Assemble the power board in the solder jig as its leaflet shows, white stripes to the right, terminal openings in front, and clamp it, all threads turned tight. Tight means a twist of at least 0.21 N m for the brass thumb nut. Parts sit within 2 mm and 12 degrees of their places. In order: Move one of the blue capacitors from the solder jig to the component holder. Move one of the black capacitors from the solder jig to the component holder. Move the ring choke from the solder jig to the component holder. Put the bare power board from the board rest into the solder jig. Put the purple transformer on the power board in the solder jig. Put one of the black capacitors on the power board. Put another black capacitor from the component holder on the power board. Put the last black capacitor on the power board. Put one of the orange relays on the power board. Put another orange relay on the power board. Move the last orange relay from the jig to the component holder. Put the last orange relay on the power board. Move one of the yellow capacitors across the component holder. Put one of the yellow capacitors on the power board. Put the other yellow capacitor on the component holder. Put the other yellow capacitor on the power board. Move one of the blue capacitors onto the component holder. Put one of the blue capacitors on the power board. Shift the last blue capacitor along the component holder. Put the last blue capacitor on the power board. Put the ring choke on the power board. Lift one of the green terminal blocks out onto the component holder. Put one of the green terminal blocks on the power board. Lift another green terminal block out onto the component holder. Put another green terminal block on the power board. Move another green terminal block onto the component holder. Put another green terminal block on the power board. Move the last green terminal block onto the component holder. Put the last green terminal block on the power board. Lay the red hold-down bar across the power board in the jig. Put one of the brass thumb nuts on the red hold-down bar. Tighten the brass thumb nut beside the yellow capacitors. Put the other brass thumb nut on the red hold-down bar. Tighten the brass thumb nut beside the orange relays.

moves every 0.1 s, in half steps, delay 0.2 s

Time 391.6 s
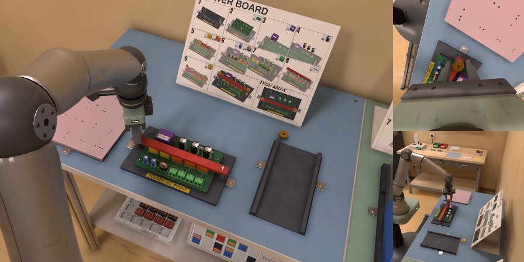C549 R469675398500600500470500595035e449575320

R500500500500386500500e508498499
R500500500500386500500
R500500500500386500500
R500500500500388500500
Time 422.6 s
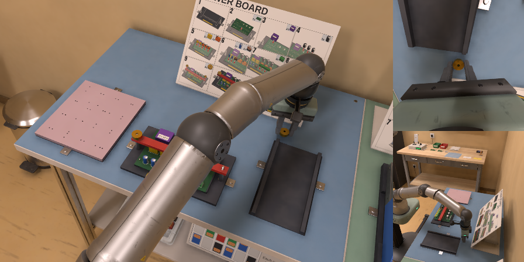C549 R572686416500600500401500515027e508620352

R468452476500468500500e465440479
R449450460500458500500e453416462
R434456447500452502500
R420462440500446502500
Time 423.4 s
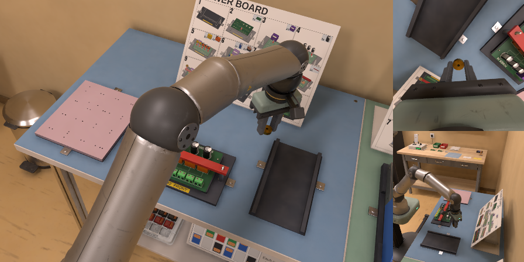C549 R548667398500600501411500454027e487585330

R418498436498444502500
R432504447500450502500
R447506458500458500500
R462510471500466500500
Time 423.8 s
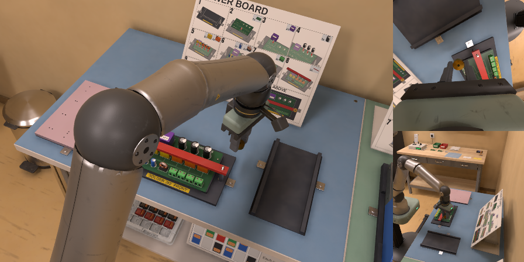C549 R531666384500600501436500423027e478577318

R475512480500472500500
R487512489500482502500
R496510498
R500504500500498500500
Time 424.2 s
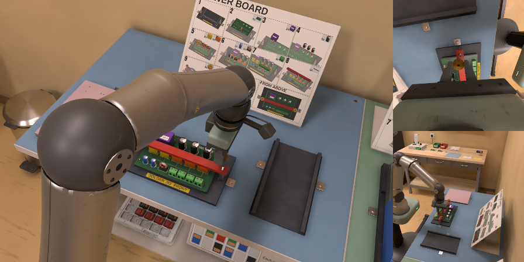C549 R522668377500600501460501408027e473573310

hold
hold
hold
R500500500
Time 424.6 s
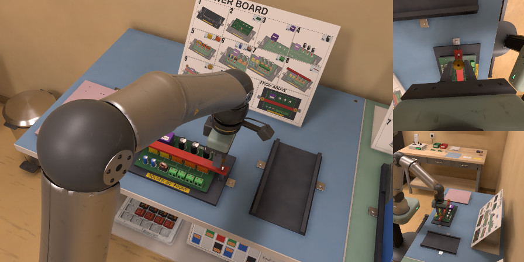C549 R521669377499600501463500407027e473573310

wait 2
R506504496
R513508493498500498500
R513512493
R510514495
R506512496
R502508500
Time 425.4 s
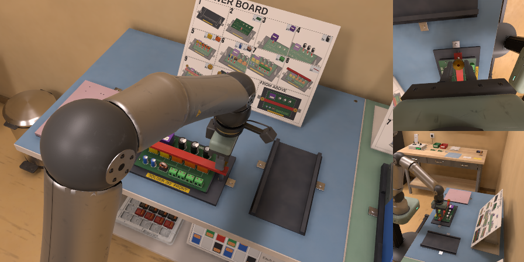C549 R524671375500600500463500407027e474573311

R500506500
R500508500
R500508500
R500508500
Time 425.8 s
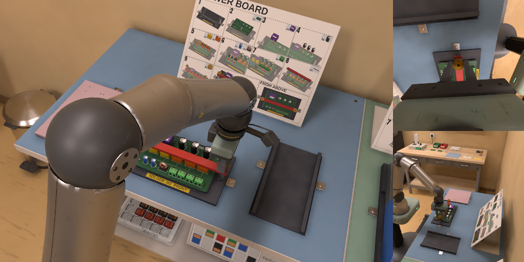C549 R524673375500600500463500407027e475574311

R500504500
hold
hold
R500502500500546500500
R500502500500592500500
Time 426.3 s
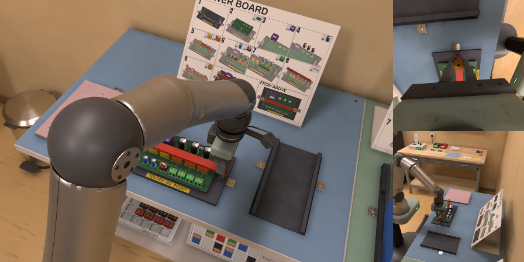C549 R524674375500600500463500407027e475574312

R500502500500608500500
R500502500500610500500
R500502500498610500500
R500502500500610500500
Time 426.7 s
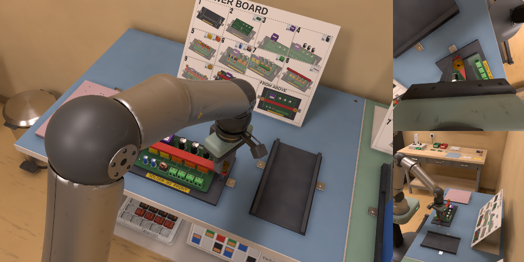C549 R524674375500600500414500449027e474574313

R500502500500610500500
R500502500500608500500
R498502500500608500500
R498502500500608500500e487502513
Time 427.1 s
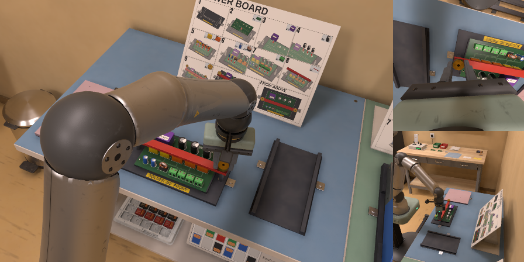C549 R524674375500600500404500530027e472574315

R498502500500608500500
R498502500500608500500
R498502500500610500500
R498502500500610500500
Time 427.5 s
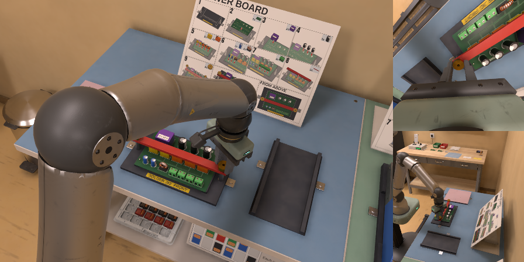C549 R525674375500600500457500590027e469574317

R498502500500608500500
R498502502500608500500
R498502502502608500500
R498502502502608500500
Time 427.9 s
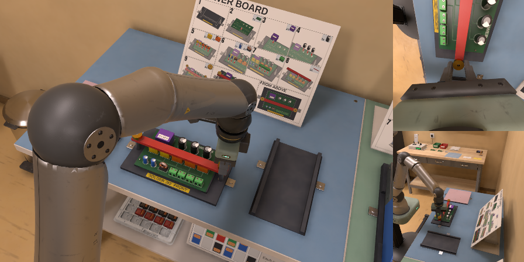C549 R525674375500600500529500596027e467575318

R498502502500608500500
R498502502500608500500
R498502502502608500500e479506518
R498502502502608500500
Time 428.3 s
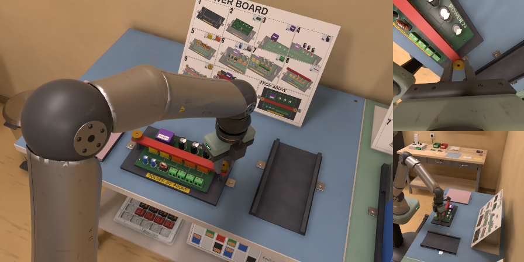C549 R524675375500600500590500543027e465575320

R500502502500610500500
R500502502500602500500
R500502502500562500500
hold
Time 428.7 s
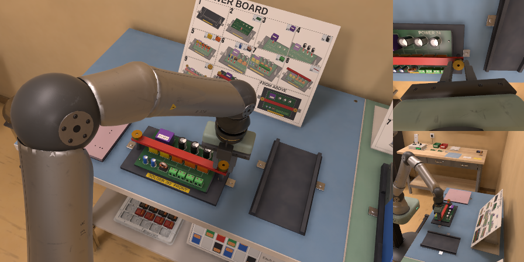C549 R524675375500600500592500462027e460577324

hold
R500502502500500500500
hold
hold
R500502502500498500510
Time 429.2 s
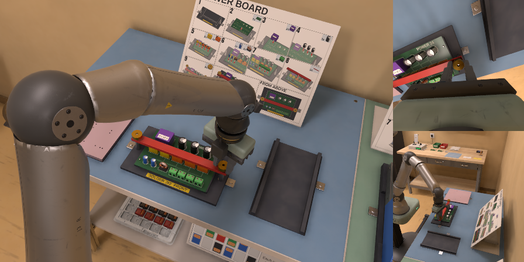C549 R524675375500600500578500438027e459577326

R500502502500498500508
hold
hold
R500500500500492500500
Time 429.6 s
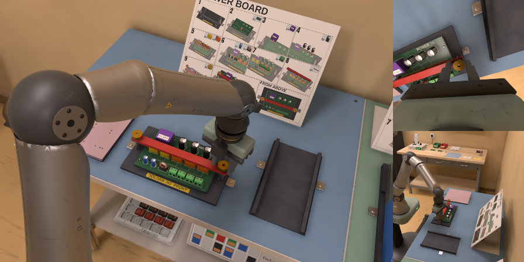C549 R524675375500600500579500438035e459577326

R500500500500454500500
R500500500500414500500
R502500500500396500500
R502500500500394500500
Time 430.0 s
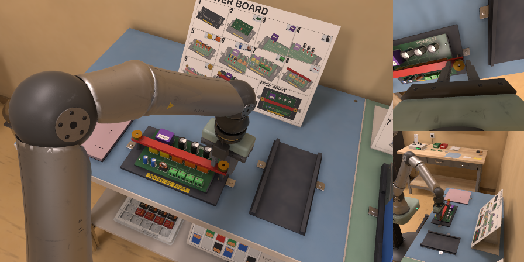C549 R524675375500600500595500468035e461577324

R502498500502394500500
R500498500502392500500
R500500500500394500500
R500500500498394500500
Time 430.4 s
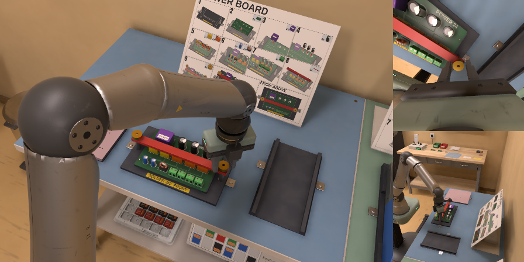C549 R524675375500600501588500548035e465575320

R500500500500392500500
R500500500500392500500
R500500500500394500500
R500500502500394500500
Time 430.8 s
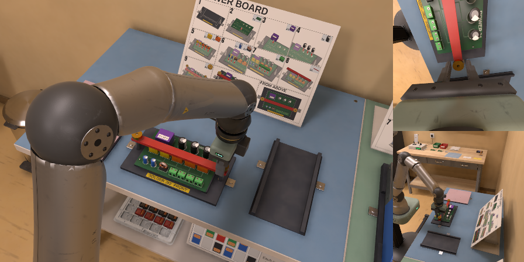C549 R524675375500600500534500594035e467575319

R500500500500394500500
R500500500500392500500
R498500500500392500500
R498500502500394500500
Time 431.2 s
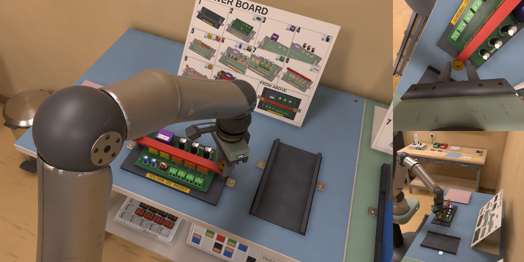C549 R524675375500600500446500584035e470574316

R500500500498394500500
R500500500498394500500
R500502500500394500500
R500502500500392500500
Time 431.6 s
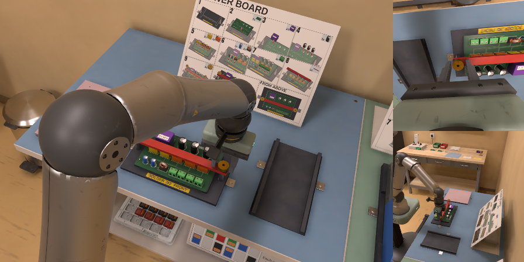C549 R524675375500600499404500528035e472574315

R500500500500392500500
R500500500500392500500
R500500498500394500500
R500500500500394500500
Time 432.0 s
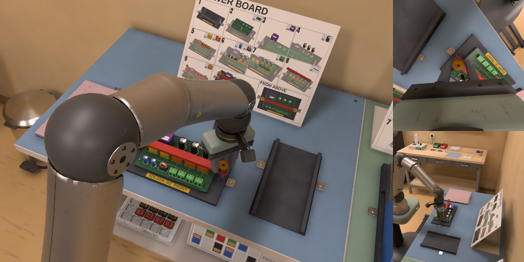C549 R524675375500600500415500448035e474574313

R500500500500394500500
R500500500500394500500
R500500500500392500500
R500500500500400500500
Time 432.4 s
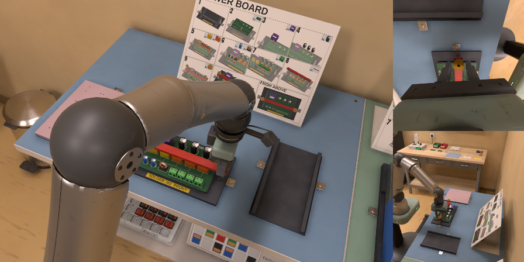C549 R524675375500600500490500401035e476574311

R500500500500440500500
R500500500500480500500
hold
hold
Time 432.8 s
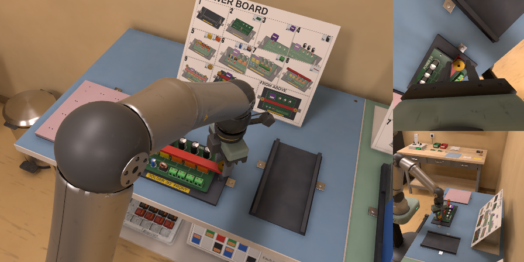C549 R524675375501600500537500407035e477574310

R500500500500500500465
hold
hold
hold
R500500502502526500500
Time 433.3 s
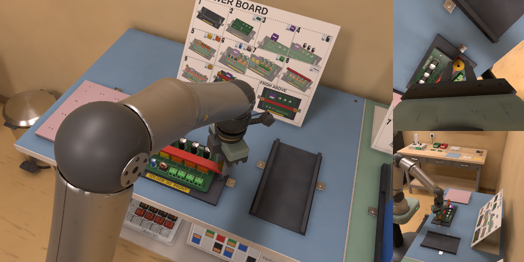C549 R524675375501600500537499407027e477574310

R500500502502572500500
R498500502500604500500
R498500502500614500500e485500511
R500500502500614500500
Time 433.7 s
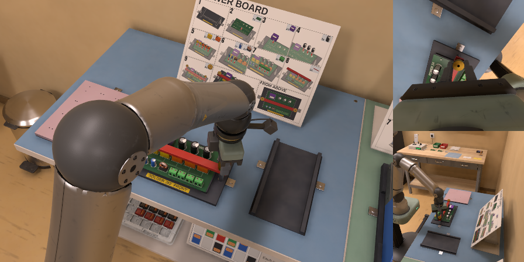C549 R524675375501600500502500400027e477574311

R500500502500614500500
R500500502502614500500
R500500502502614500500
R500500502500614500500
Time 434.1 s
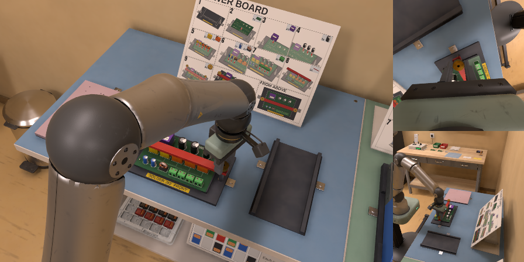C549 R524675375500600499424500435027e474574313

R500500502500614500500
R500500502500614500500
R500500502500614500500
R500500502500614500500
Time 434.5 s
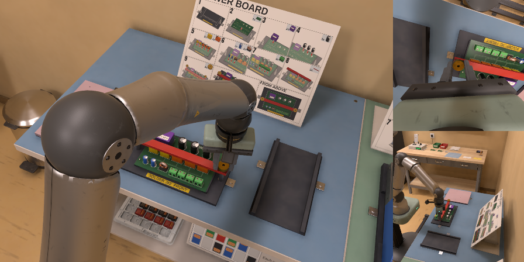C549 R524675375500600499401500516027e473574315

R500500502500616500500
R500500502500614498500
R500500502500614498500
R500500502500614500500
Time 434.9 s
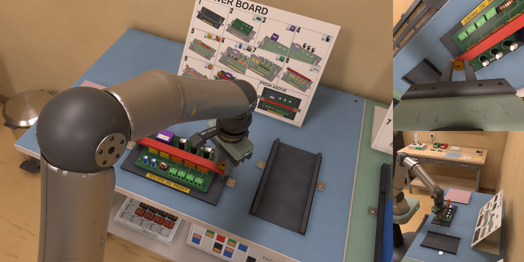C549 R524675375499600499450500586027e471575316

R500500502500614500500
R500500502500614500500e481502513
R500500502500614500500
R498500502500616498500
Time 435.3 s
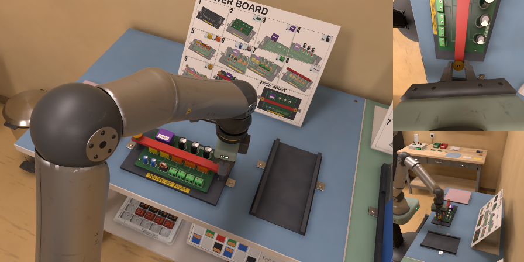C549 R524675375499600500544500590027e467575319

R500500502500614498500
R500500502500614500500
R500500502502614500500
R498500502502614500500
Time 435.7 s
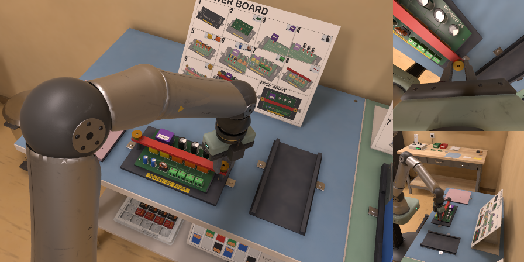C549 R524675375500600500597500524027e464576322

R498500502500614500500
R500500502500588500500
R500500502500542500500
hold
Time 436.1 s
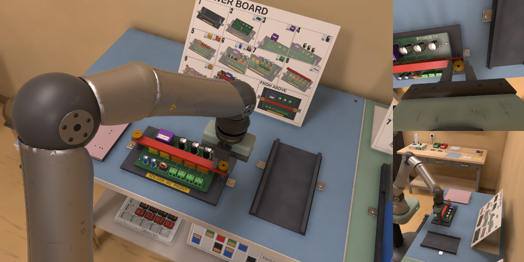C549 R524675375500600500585500447027e460577325

hold
R500500502500500500510
R500500502500500500508
R500500500
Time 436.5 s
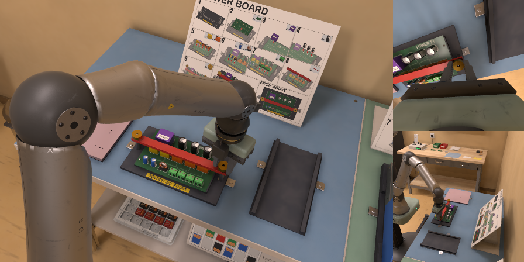C549 R524675375500600500582500443027e460577325

hold
R500500500500490500500
R500500500500450500500
R500500500500408500500
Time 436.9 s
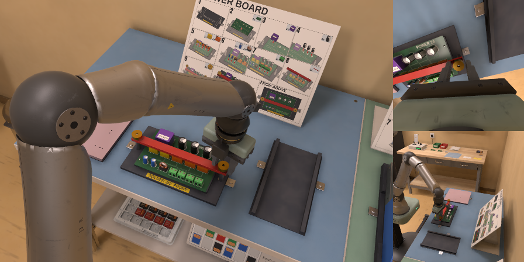C549 R524675375500600500584500445035e460577325

R500500498500390500500
R500500500500388500500
R500498500500388500500
R500500500500386500500
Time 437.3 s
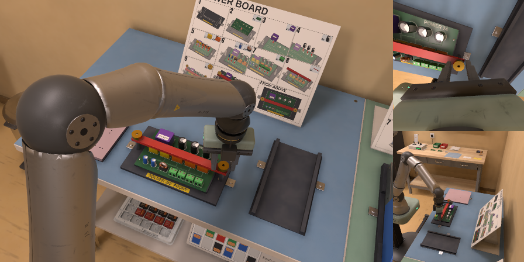C549 R524675375500600500600500508035e463576323

R500500500500386500500
R500500500500386500500
R502500500500386500500
R500500500500388502500
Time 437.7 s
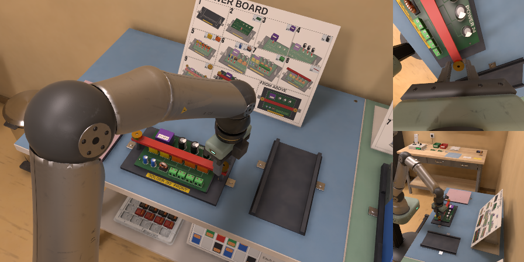C549 R524675375500600500548500588035e467575319

R500500502500388502500
R500500500500386500500
R500500500500386500500
R500500500500386500500
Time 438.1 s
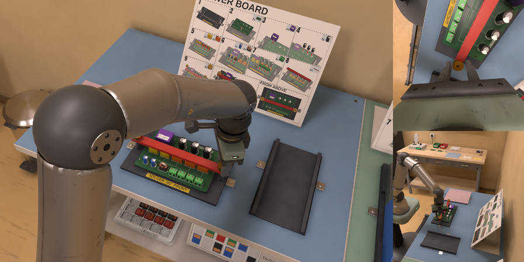C549 R524675375500600500464500593035e470574317

R500500500500386500500
R500500500500388500500
R500500500500388500500
R500500500500386500500
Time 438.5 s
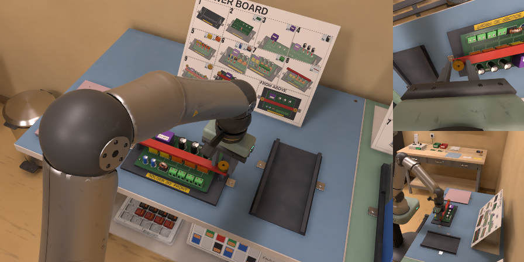C549 R524675375500600500405500532035e472574315

R498500500500386500500
R500500500500386500500
R500500500500386500500
R500500500500388500500
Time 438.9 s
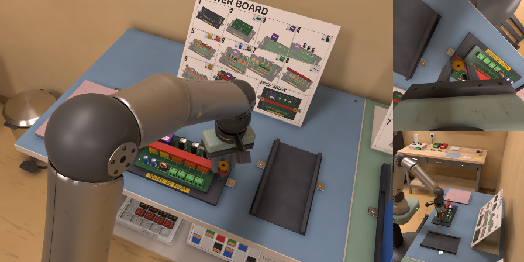C549 R524675375500600500414500448035e474574313

R500500500500388500500
R500500500500394500500e500500496
R500500500500434500500
R498500500500478500500
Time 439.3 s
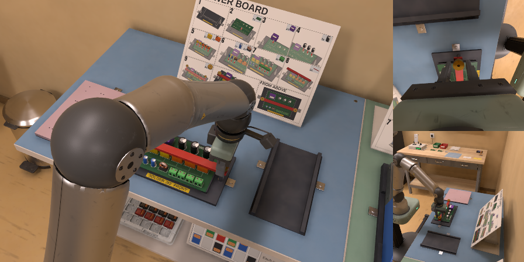C549 R524675375500600500482500402035e476574312

hold
hold
R500500500500500500465
hold
hold
